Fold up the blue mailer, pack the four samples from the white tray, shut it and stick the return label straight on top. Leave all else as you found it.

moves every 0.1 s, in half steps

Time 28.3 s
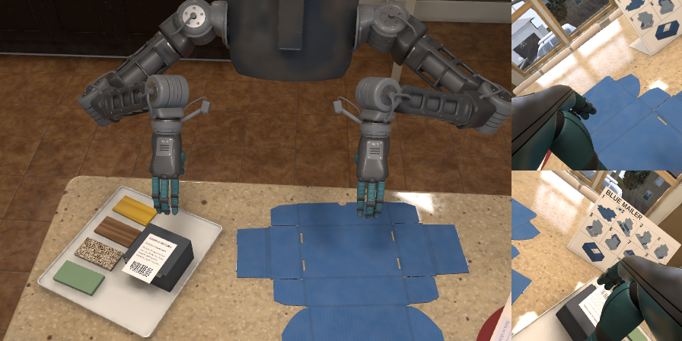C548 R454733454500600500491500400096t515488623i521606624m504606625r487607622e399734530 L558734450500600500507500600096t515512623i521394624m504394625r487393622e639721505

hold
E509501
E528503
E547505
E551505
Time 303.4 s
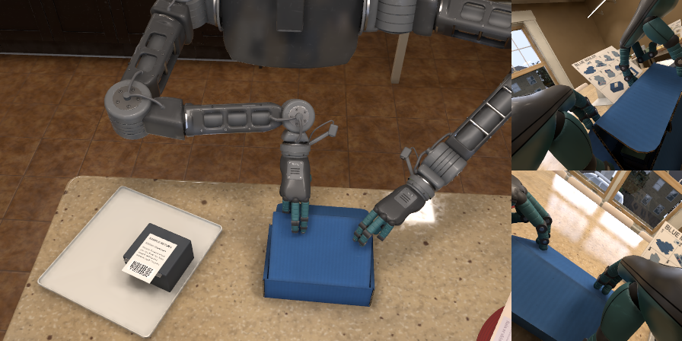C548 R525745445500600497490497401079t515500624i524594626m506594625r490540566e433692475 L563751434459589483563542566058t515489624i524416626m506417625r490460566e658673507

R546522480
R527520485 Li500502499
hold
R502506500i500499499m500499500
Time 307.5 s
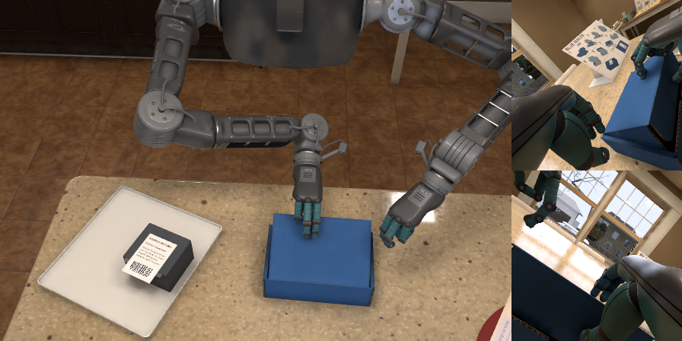C548 R529753442495588453490453412049t515514625i524577626m506579625r490541564e447698473 L574744428487598487576518563020t515470624i524436625m506435625r490460566e657698517

L502500498e485550513
Le479558514
Le475564514
Le469568515
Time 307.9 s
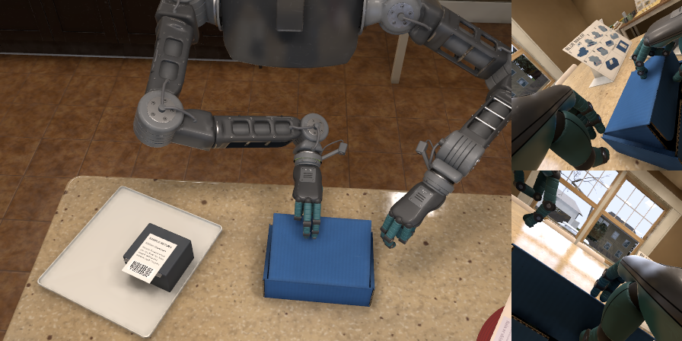C548 R530753442495588453490453412049t515514625i524577626m506579625r490541565e447698473 L575744427487598487576518563020t515470624i524436625m506435625r490460566e653709519

L500500500500498500500e463570514
Le457572514
Le449574511
Le443572509
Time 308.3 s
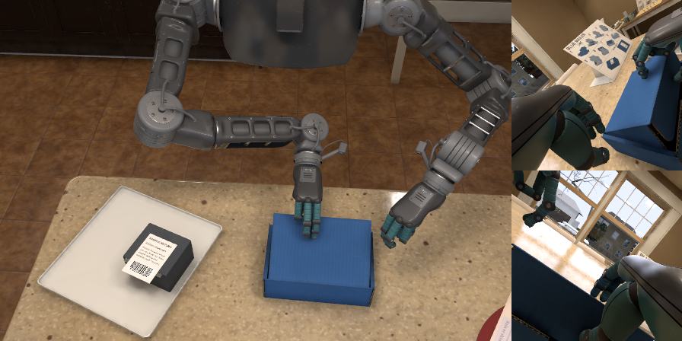C548 R530753442495588453490453412049t515514625i524577626m506579625r490541565e447698473 L574744427487598487575519563020t515470624i524436625m506435625r490460566e645723522

Le438568508
Le434564504
L502500500e428560503
Le424556501
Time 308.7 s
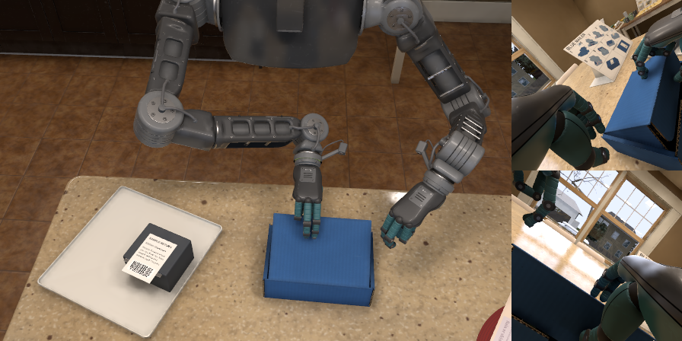C548 R530753442495588453490453412049t515514625i524577626m506579625r490541565e447698473 L575744427486598487575519563020t515470624i524436625m506435625r490460566e632736523

Le420552500
Le417546496
R500506500496500500500 L498500496504498498500e426534487
R501518506484500501500 L493504491513494487500e458510464
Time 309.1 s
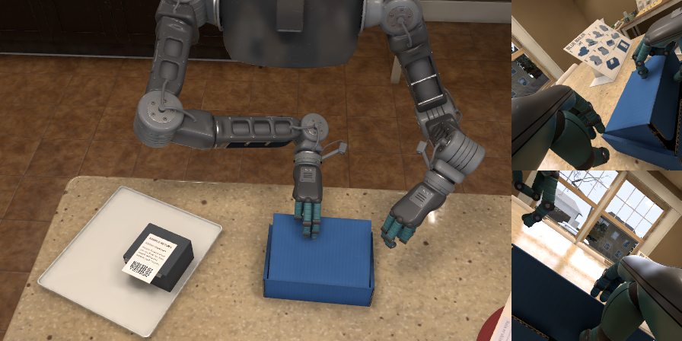C548 R529753442495588453490453412049t515514625i524577626m506579625r490541565e448698473 L575744427487598488575518563020t515470624i524436625m506435625r490460566e616746522

R501528510476500502500 L491504485518490480500
R501522506482500502500 L495502488515492485500
L498500496
hold
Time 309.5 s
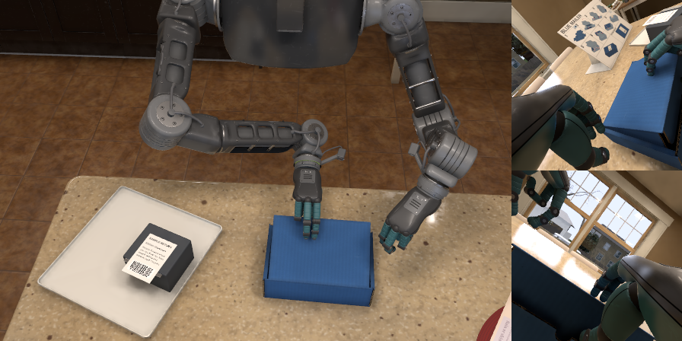C548 R530756443495582443491443418049t515514625i524577626m506579625r490541565e451701474 L574745426496600497573505568020t515470624i524436625m506435625r490460566e614744515

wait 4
L498500498
hold
hold
hold
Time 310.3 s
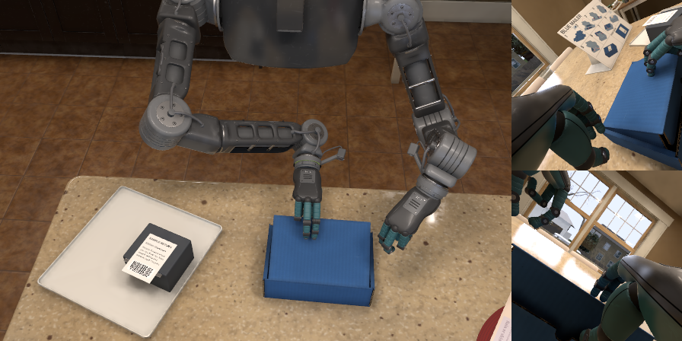C548 R530756443495582443491443418049t515514625i524577626m506579625r490541565e451701474 L574745426496600496573505568020t515470624i524436625m506435625r490460566e614744515

R500500502514500499500
R501498506530500497500t500501500i500499500e480492500
R501498506540500496500t500498500i500501500m500502500
R501500506540500496500t500496500i500502500m500503500
